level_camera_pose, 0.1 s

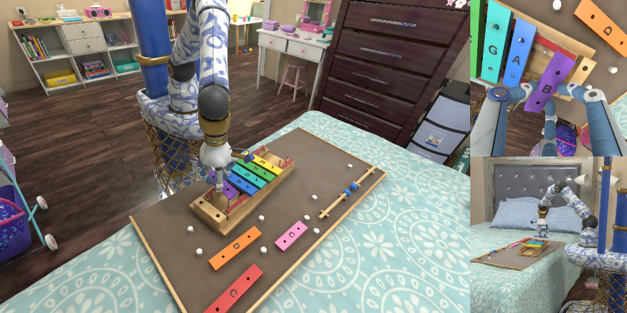R -44 480 463, 0 100 1, -74 0 -67, 33, tips 0 -28 146, 18 14 145, -18 14 145. Base. Camera 597, 1 64 77, 100 -1 0
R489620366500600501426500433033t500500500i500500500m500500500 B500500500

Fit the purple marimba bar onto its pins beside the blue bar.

R494621367501600501433501426018t500506498i499496499m502495499
